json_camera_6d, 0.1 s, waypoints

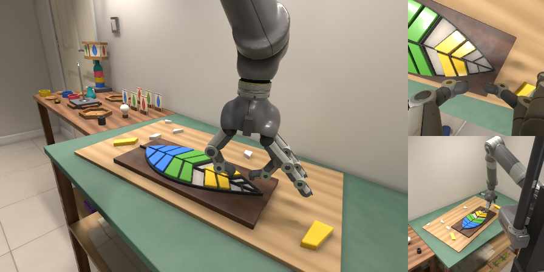R 83 87 468, -5 92 40, 97 15 -21, 27, tips 0 -26 158, 30 125 156, 0 24 160, -30 124 157. Base. Camera 339, 6 -92 -39
{"arm": {"position": [0.083, 0.087, 0.468], "rotation": [0.255, -0.371, 0.893, 0.966, 0.145, -0.215], "gripper": 0.027, "thumb": [0.000, -0.026, 0.158], "index": [0.030, 0.125, 0.156], "middle": [0.000, 0.024, 0.160], "ring": [-0.030, 0.124, 0.157]}, "base": [0.000, 0.000, 0.000]}

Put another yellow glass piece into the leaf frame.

{"arm": {"position": [0.146, 0.112, 0.427], "rotation": [0.467, -0.321, 0.824, 0.883, 0.227, -0.412], "gripper": 0.027, "thumb": [0.000, -0.026, 0.157], "index": [0.030, 0.125, 0.156], "middle": [0.000, 0.024, 0.161], "ring": [-0.030, 0.124, 0.157]}, "base": [0.000, 0.000, 0.000]}
